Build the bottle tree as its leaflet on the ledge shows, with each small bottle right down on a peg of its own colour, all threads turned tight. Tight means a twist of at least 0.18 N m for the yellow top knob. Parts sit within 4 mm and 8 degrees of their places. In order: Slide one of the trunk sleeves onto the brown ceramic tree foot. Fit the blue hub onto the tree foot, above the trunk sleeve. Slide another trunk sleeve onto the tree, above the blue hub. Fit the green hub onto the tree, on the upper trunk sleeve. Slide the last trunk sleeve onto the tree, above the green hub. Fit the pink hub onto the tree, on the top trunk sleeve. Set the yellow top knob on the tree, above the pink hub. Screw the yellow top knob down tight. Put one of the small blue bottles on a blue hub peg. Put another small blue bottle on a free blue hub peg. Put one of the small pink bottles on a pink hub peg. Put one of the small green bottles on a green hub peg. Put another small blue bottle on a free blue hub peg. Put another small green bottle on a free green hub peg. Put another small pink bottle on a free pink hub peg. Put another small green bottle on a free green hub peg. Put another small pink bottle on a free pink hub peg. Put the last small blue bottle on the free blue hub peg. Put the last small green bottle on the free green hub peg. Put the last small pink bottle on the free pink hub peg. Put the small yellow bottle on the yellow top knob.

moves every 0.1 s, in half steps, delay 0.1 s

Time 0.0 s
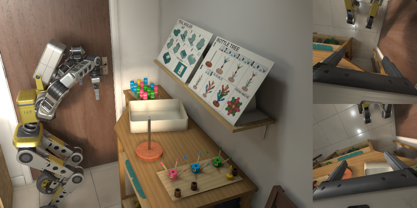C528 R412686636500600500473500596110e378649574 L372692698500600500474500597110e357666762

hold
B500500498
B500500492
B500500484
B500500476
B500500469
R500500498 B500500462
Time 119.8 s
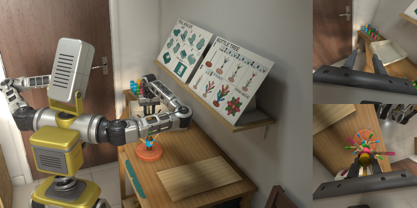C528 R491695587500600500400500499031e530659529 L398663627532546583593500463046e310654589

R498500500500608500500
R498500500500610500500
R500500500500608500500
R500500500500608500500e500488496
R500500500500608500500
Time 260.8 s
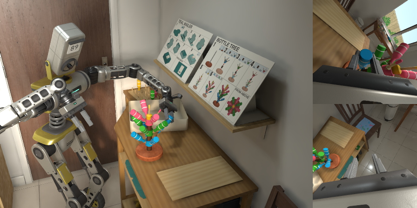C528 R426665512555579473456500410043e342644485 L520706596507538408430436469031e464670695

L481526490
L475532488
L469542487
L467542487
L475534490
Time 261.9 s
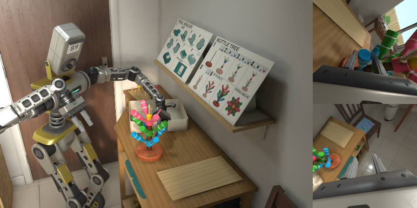C528 R426665512555579473456500410043e342644485 L510719592506538408430436469043e463675695

L498490524
L496482542
L497478556500498500505
L497480550504496498500
L502488538506492499500
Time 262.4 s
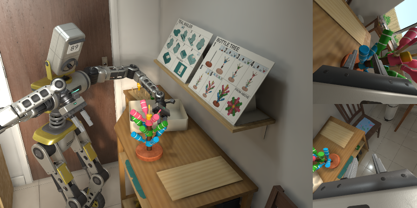C528 R426665512555579473456500410043e342644485 L510715602507538408430436468048e458672703

L506492541512484497500
L509490553516476496500
L509486571519472494500
L508486585519470494500
L505486597518468496500
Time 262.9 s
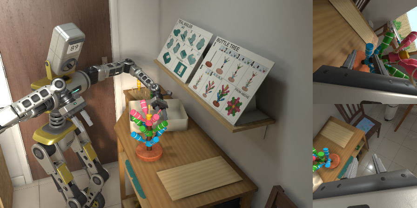C528 R426665512555579473456500410043e342644485 L512712617526550417436445447048e447665714

L501488602518468498500
L496490608516468497500
L490490612516468497500e414510540
L483492613516468497500e408516538
L480494611516468497500e411516530
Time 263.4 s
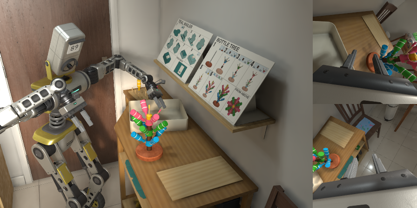C528 R426665512555579473456500410043e342645485 L510708646550560438454457422048e425666727

L474496610516468499500
L470498610516468499500
L468502609514468499500
L466506607514468499500
L464510607516468501500e422502501
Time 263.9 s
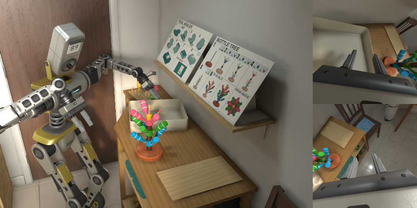C528 R426665512555579473456500410043e342644485 L502708676566566465481470407048e401667731

L462514607516468501500e426506495
L462516609514468501500e430502492
L464522607514466501500e439502490
L468528605516466501500e453506490
L472532604516466503500e467510491
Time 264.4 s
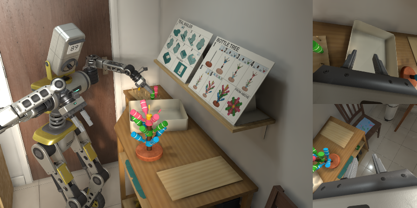C528 R426665512555579473456500410043e342645485 L492713705572570496511483402048e383669729

L478538604516466503500
L485544601516466503500
L493546592514468505500
L501542578512472505500
L505532557510480503500
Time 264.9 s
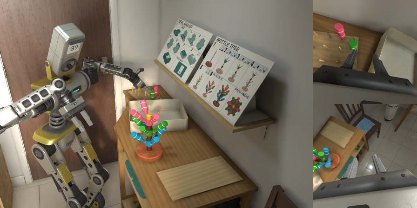C528 R426665512555579473456500410043e342645485 L488724732566571527541497409048e383673728

L503522534506488501500
L501510516504494500500
hold
hold
hold
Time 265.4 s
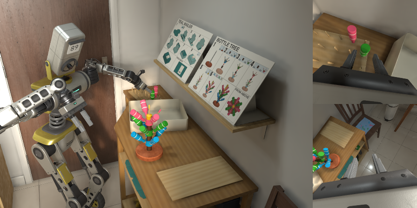C528 R426665512555579473456500410043e342645485 L489727738562570535548501412048e384674728

hold
hold
hold
L500500498
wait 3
L506508505
L515518509
L527530515
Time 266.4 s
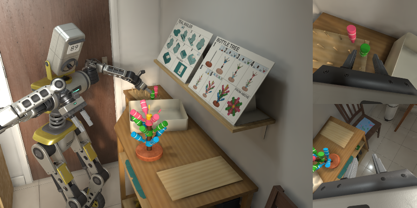C528 R426665512555579473456500410043e342645485 L490729739562570535548501412048e385674728

L532536519
L529532517
L519522512
L510510505
hold
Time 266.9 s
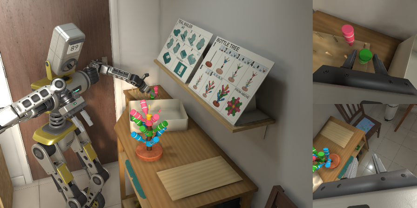C528 R426665512555579473456500410043e342645485 L497736743562570535548501412048e393676729

hold
L500498500500500500479
hold
L500500500
hold
L500498500
L500488500500500500494
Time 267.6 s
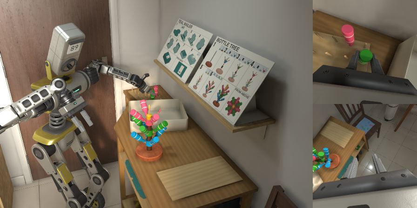C528 R426665512555579473456500410043e342645485 L497736743562570535548501412032e393676729

L500474500
L500454498e488490501
L500442498e486488501
L500450498500502500500e488488501
L500466496500508498500
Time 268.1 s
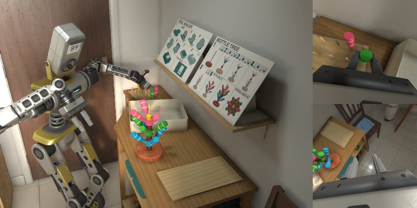C528 R426665512555579473456500410043e342645485 L497726742563570535548501412032e391673730

L499472490498518496500
L498468480498526496500
L493458465498532496500
L488448453498536496500
L484440438496538496500e467476493
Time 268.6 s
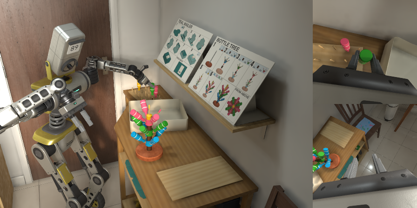C528 R427665512555579473456500410043e343645485 L496716736570568519528499404032e384667729

L481436426494538497500
L482434418494536497500
L482436410492536499500e480492496
L483440404492536499500e492506497
L485444400490536499500
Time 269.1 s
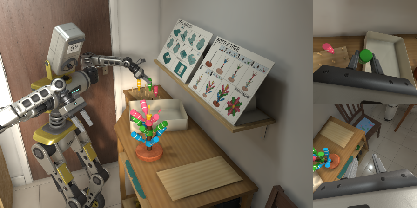C528 R426665512555579473456500410043e342645485 L490699715574567491493493400032e378664727

L487448398488534499500
L492452393488534501500
L496460389488534501500e541508510
L500466390486534501500e547514512
L506476390482534500500e557510511
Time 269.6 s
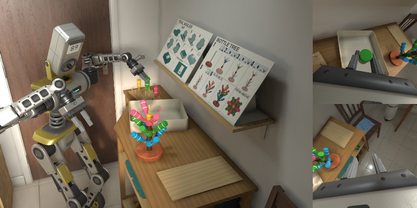C528 R426665512555579473456500410043e342645485 L488686686566564461462483409032e385666729

L510484390482534500500e570506508
L516492391482534500500e576504507
L520500393480532500500e582506502
L526508396478530500500
L528512396478530498500
